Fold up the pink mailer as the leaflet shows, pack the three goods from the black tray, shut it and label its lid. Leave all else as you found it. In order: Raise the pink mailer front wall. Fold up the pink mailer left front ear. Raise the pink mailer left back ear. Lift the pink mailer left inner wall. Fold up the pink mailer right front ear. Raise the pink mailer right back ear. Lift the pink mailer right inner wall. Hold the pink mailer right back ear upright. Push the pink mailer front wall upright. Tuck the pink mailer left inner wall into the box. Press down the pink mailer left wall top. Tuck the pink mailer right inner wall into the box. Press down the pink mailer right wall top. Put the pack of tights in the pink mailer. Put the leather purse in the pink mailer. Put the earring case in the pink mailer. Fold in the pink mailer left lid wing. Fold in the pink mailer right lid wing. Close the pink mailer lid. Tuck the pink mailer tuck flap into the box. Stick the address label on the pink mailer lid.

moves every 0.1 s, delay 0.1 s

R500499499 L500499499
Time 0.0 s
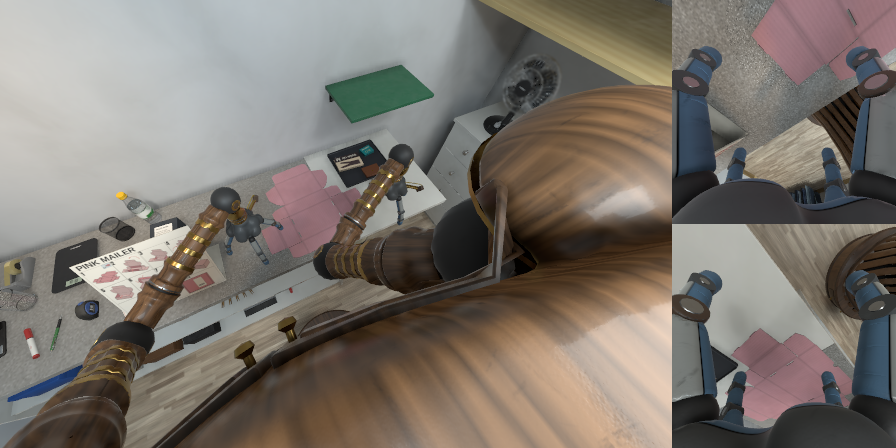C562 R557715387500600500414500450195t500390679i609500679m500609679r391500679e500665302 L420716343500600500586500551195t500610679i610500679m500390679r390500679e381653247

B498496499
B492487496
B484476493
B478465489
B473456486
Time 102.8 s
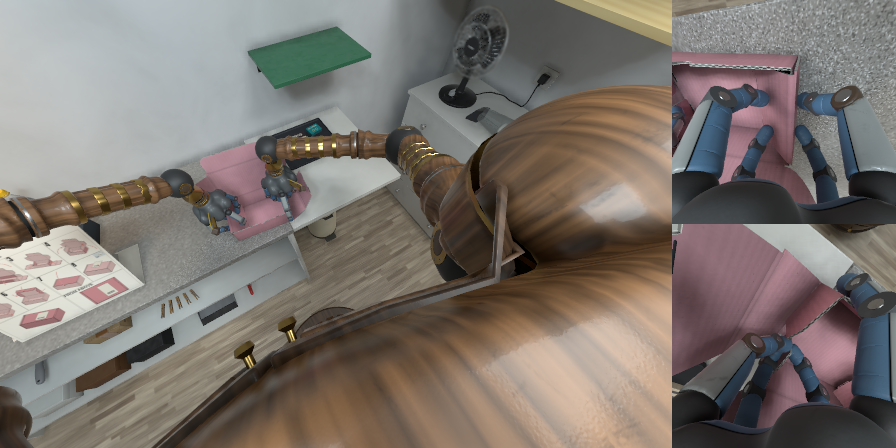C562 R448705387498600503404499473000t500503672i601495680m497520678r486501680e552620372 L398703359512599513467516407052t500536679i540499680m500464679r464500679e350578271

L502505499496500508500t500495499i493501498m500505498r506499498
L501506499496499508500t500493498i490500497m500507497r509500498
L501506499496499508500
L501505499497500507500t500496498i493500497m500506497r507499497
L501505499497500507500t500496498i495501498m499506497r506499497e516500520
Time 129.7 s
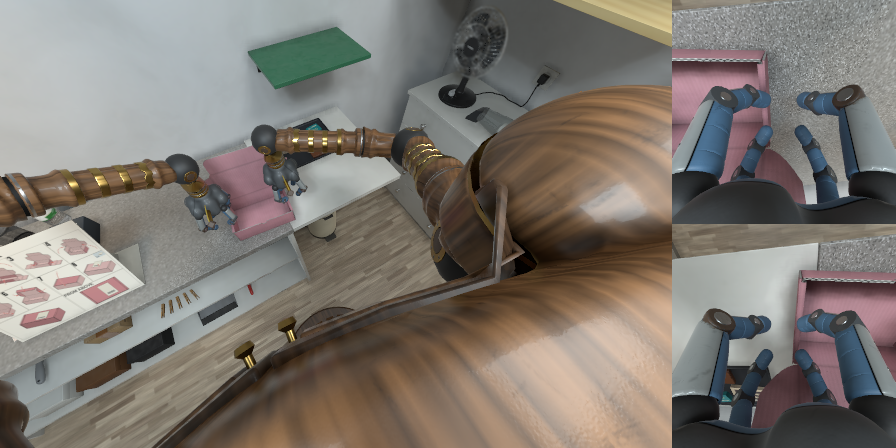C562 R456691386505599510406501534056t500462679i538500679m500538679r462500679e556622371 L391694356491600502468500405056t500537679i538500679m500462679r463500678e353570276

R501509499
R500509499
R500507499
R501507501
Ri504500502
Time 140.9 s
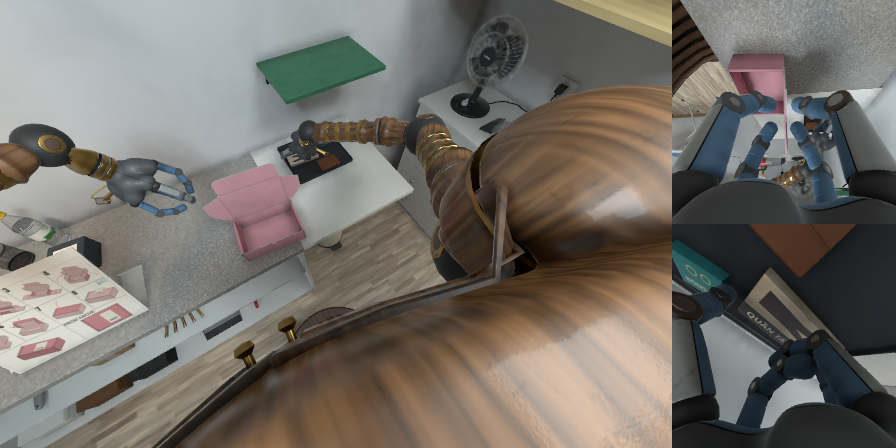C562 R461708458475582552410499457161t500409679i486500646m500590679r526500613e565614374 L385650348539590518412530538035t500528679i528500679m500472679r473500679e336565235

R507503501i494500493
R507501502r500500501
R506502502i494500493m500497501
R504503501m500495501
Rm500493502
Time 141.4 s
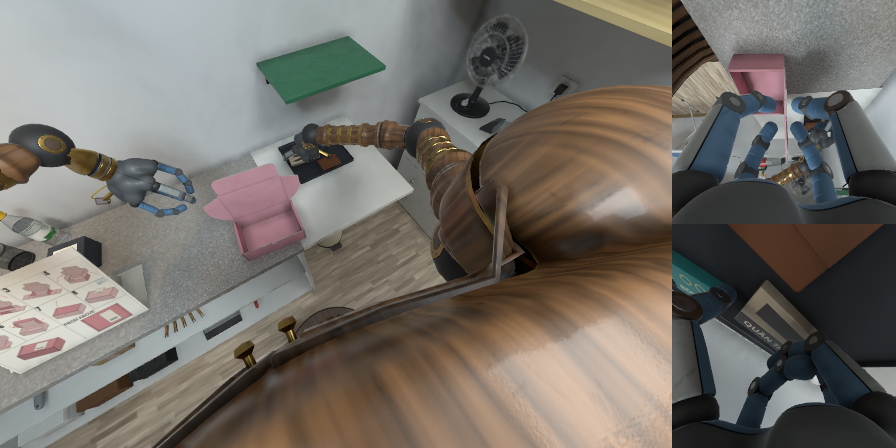C562 R463711459475582552410499457163t500409679i484500645m500592678r526500612e566615373 L385650348539590518412530538035t500528679i528500679m500472679r473500679e336565235

R501501499m501492502
Rm503492502
R502501500m504492501
Rm505492501
Rt500519501m504497500
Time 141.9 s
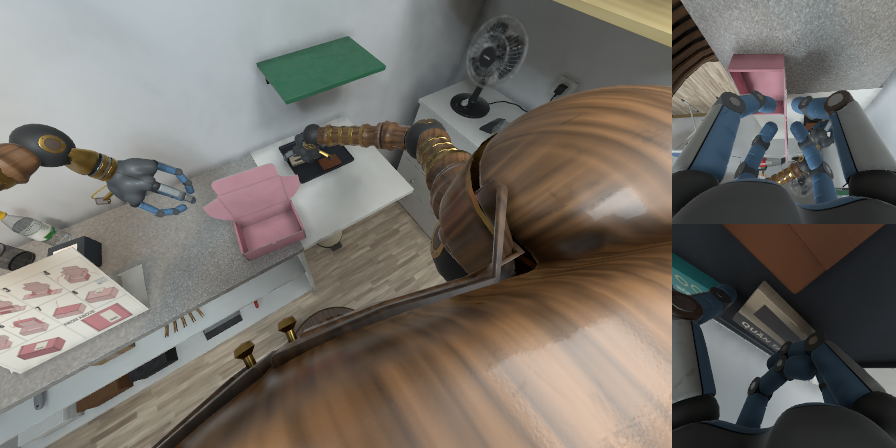C562 R463712459474582551410498457162t500409679i484500645m499590679r526500612e566616373 L385650349539590518412530538035t500528679i528500679m500472679r473500679e336565236

Rt500520501m502489501
Rt500520500
Rt500519498
Rt500519498
Rt500519497
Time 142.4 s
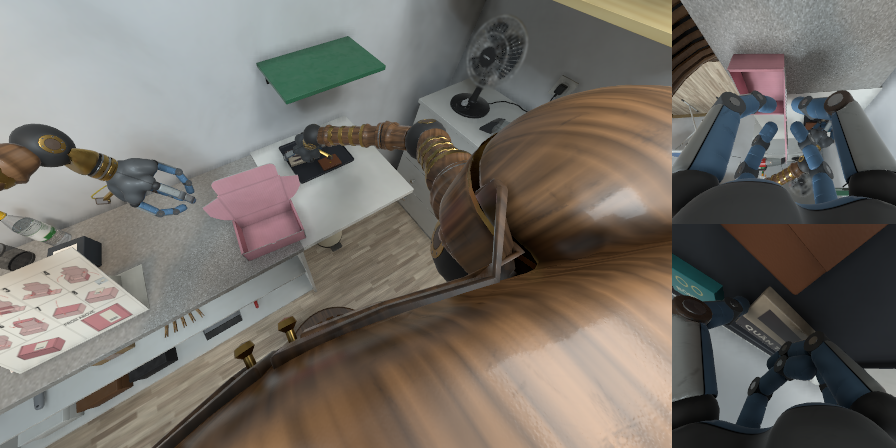C562 R464712459474582551410498457143t500429679i484500645m499592679r526500612e566616373 L385650349539590518412530538035t500528679i528500679m500472679r473500679e336565235

Rt500519497
Rt500519497
Rt500519497
R499500498t500519496
hold
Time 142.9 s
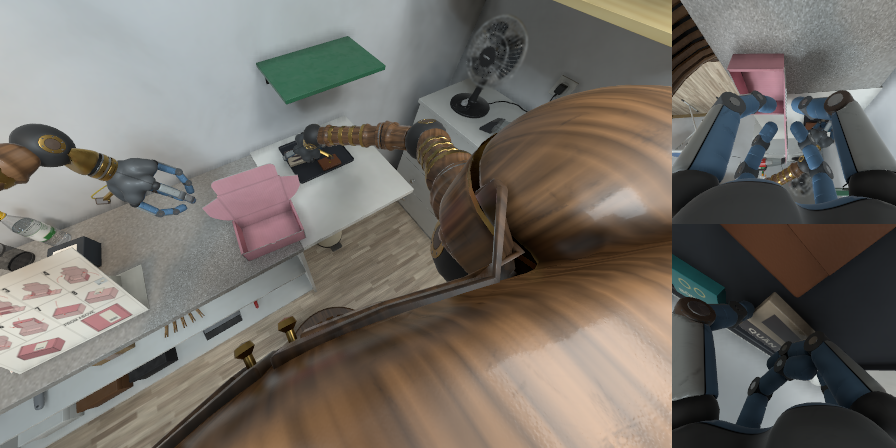C562 R464712459474582552410498457142t500435679i484500645m499597678r526500612e566616373 L385650348539590518412530538035t500528679i528500679m500472679r473500679e336565235

hold
hold
R499490498
R499480498
R499474498
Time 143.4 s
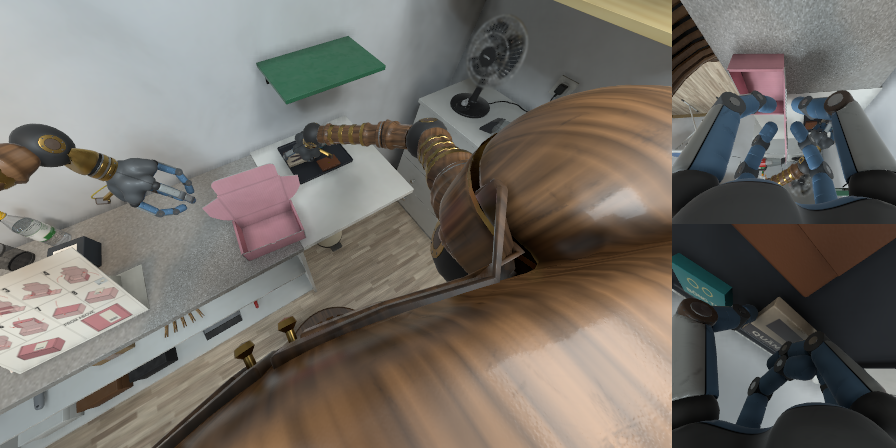C562 R464709459474582552410499457131t500443678i484500645m500594679r526500612e566615373 L385650348539590518412530538035t500528679i528500679m500472679r473500679e336565235

R502473495t500495502e504484506
R514480478499500499500t500493503
R526489459496500498500t500493503
R531492450493500497500t500500501e534494494
R531491449491500496500t500508499m501492501e529489496
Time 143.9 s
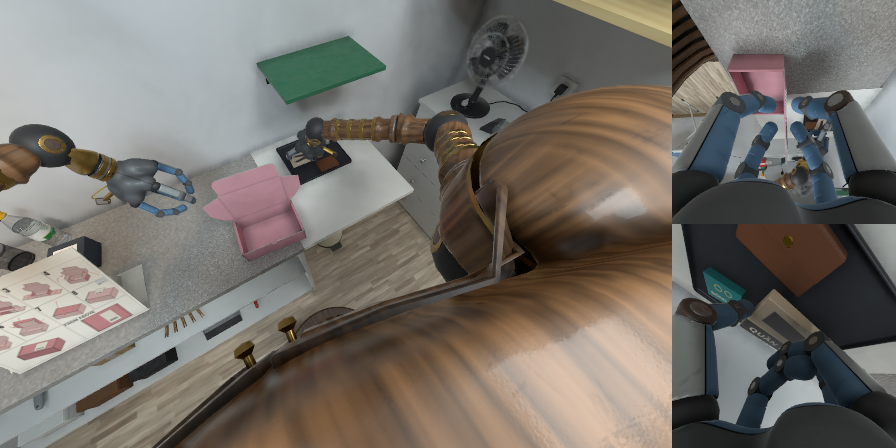C562 R471699447477584549409500458134t500433681i484500645m501586680r526500612e578610372 L385650348539590518412530538035t500528679i528500679m500472679r473500679e336565235

R530490450490500495500t500513497m501492500e526487496
R530490450489500495500e524487495
R530490450489500495500t500508498e522487495
R530490450489500495500t500510497e522487494
R531490449489500495500t500511497e521487494
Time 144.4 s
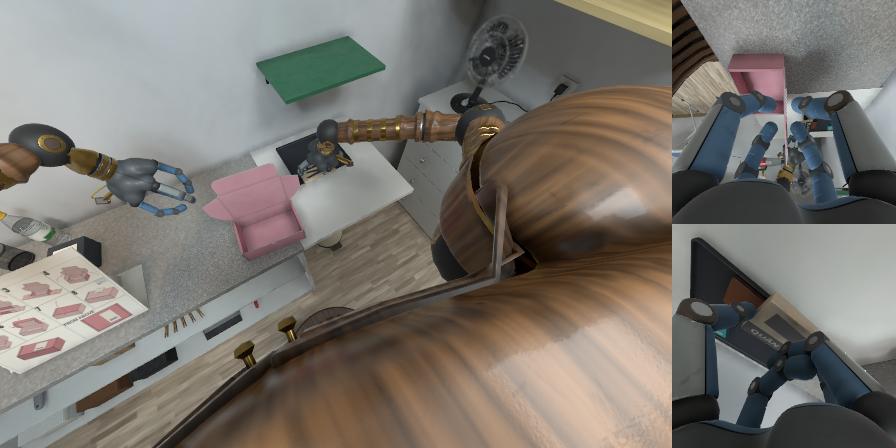C562 R487694419484593534409500458133t500437679i484500645m502589679r526500612e595603369 L385650349539590518412530538035t500528679i528500679m500472679r473500679e336565235

R530489449489500494500t500513497
R524488448488500494500t500515497
R515487446487500495500t500516497
R500484447488500494500 L500500499
R485482449489500494500e476493516
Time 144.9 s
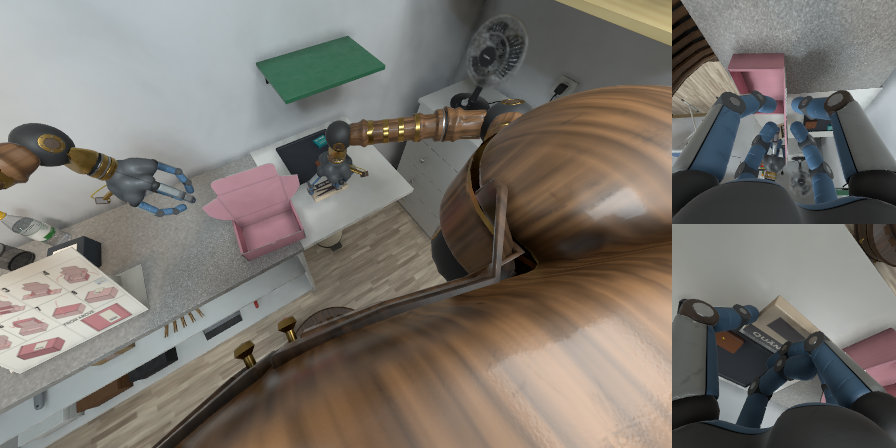C562 R499687388494599513409500458131t500443678i484500645m503594678r526500612e604596366 L385650349539590518412530538035t500528679i528500679m500472679r473500679e335565236

R469484453490500495500e462498521
R459488458492500496500e452504522
R452492464494500498500e445508520
R448495470e443510517
R447497473498500500500e440510514
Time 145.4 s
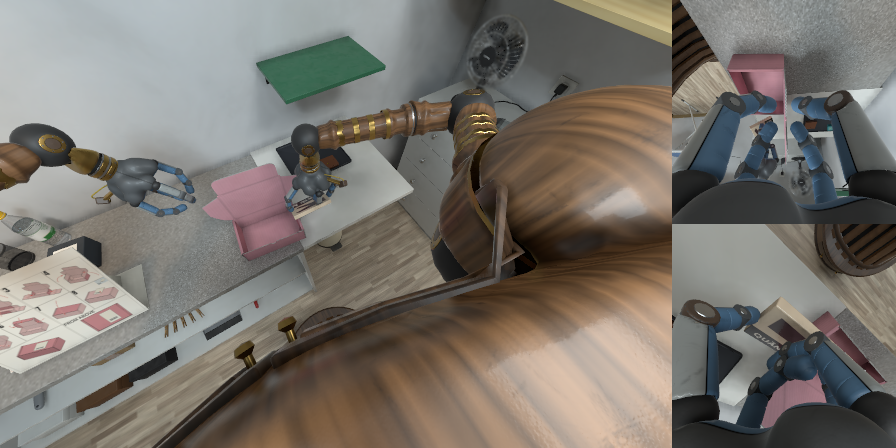C562 R480682368500600501409500459131t500444678i484500645m503595678r526500612e587597374 L385650349539590518412530538035t500528679i528500679m500472679r473500679e336565236

R447499475499500500500e440509511
R447499476
R446499475
R446499475
R451499477e445505497
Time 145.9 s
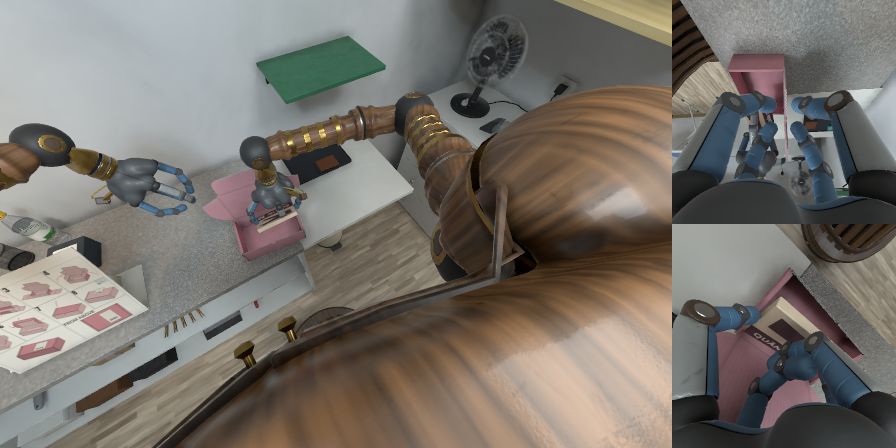C562 R447681353501600500409501459131t500444678i484500645m502595678r526500612e547603379 L385650349539590518412530538035t500528679i528500679m500472679r473500679e336565236

R471499486e467500498
R492499495
hold
R504499501
hold
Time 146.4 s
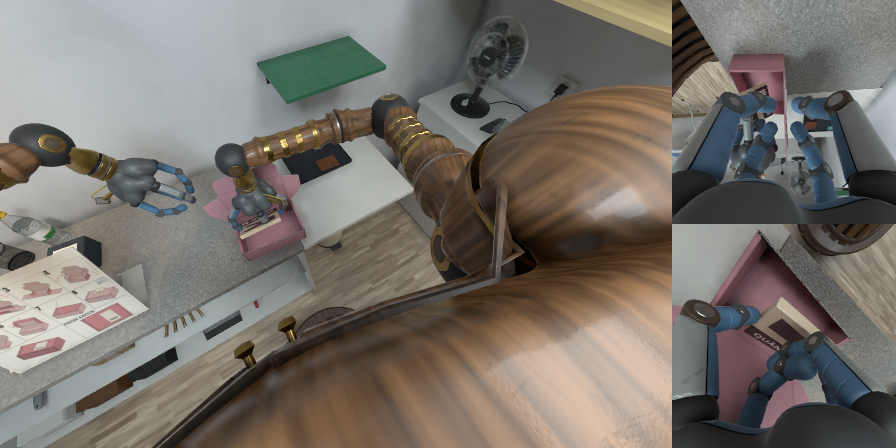C562 R439681350500600500409500459131t500444678i484500645m503595678r526500612e539602379 L385650349539590518412530538035t500528679i528500679m500472679r473500679e336565236

hold
R500500500
hold
hold
R502499500
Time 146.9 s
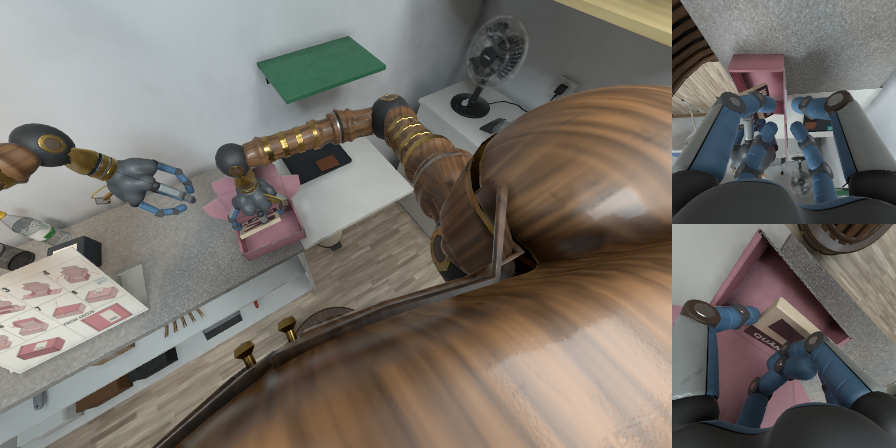C562 R439681350500600500409500459131t500444678i484500645m502595678r526500612e539603379 L385650349539590518412530538035t500528679i528500679m500472679r473500679e336565236

hold
hold
R502521500
R503543500
R502551500e498525490
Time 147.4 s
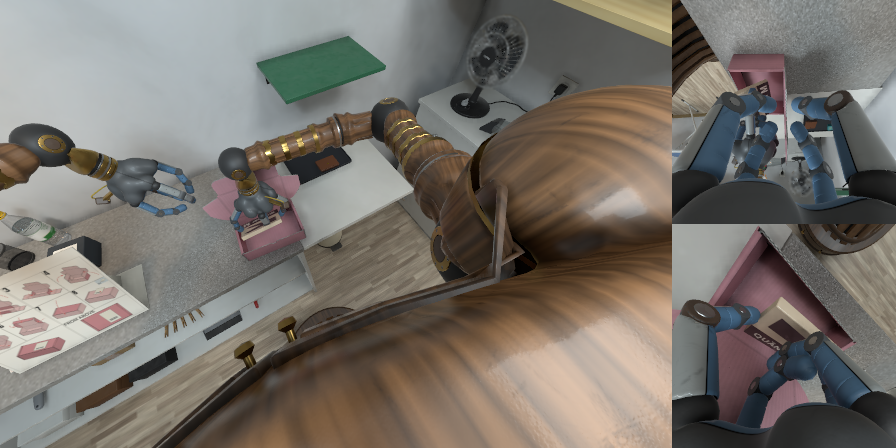C562 R439688350500600500409500459131t500444678i484500645m503595678r526500612e539605378 L385650349539590518412530538035t500528679i528500679m500472679r473500679e336565236

R502548500e497521491
R502538499e497517492
R502526499
R501517500
R502514499
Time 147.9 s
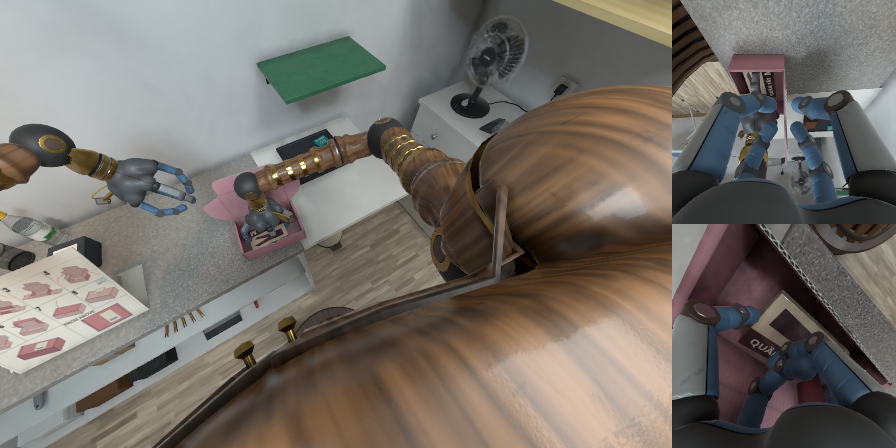C562 R439710350499600500409499458113t500453676i484500645m502585679r526500612e539616373 L385650349539590518412530538035t500528679i528500679m500472679r473500679e336565236

R503510500t500491501
Rt500485502m500496501
Rt500484503
Rt500484502
Rt500491500m500506500
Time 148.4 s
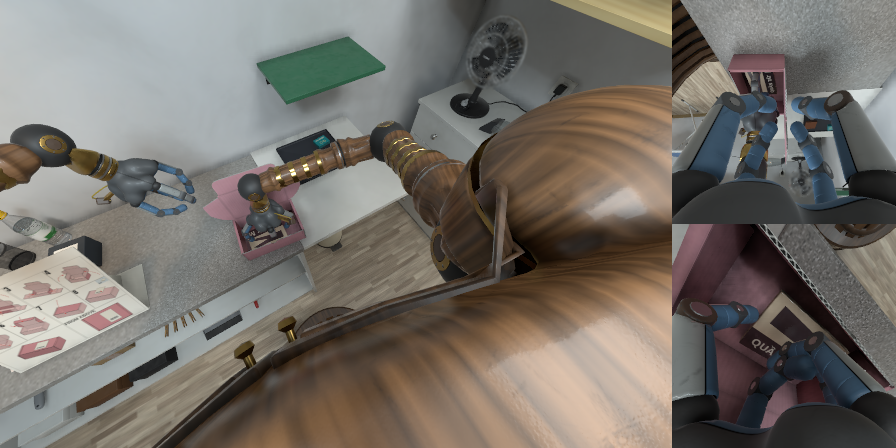C562 R438710351496600499409496458125t500440677i484500645m503585678r526500612e540618373 L385651349539590518412530538035t500528679i528500679m500472679r473500679e336566236

Rt500497500m499508499
Rm498508499
Rt500500501
Rt500498501m497503501
Rt500498501m497500502
Rm497497502
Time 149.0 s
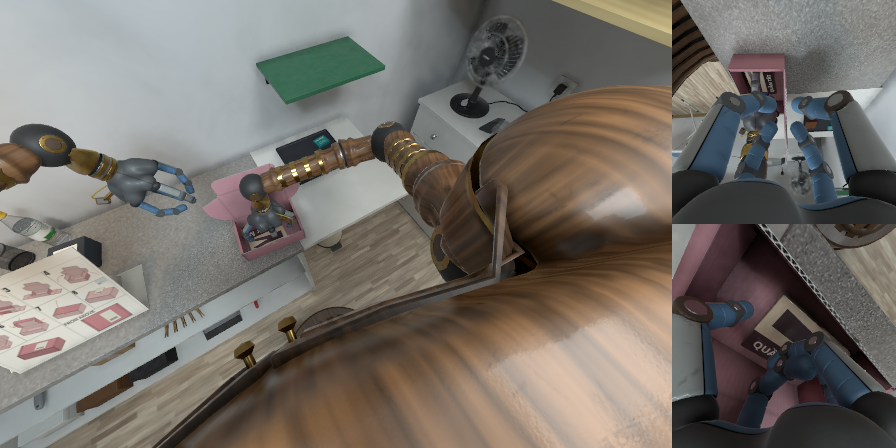C562 R439711351496600499409496458135t500434678i484500645m502588676r526500612e541618373 L385650349539590518412530538035t500528679i528500679m500472679r473500679e335565236

Rm497496502
Rm498496502
Rm498496502
Rm499496502
hold
Rm500497502
R502501500
R503478499
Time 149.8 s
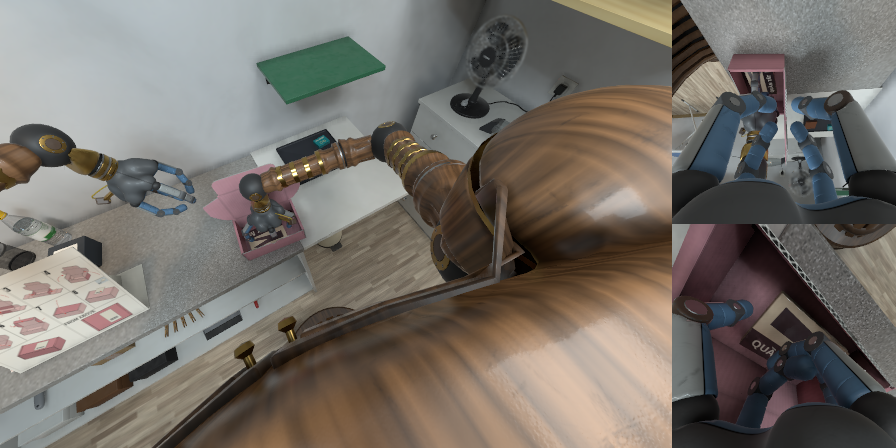C562 R439711351496600499409496458133t500433678i484500645m502586678r526500612e541618373 L385650349539590518412530538035t500528679i528500679m500472679r473500679e336565236

R505454500m500498502e493475511
R516445505m499504500e507469514
R531452511m499507499e525472512
R546470518m499507499e542482507
R556486523m499505500e553487502
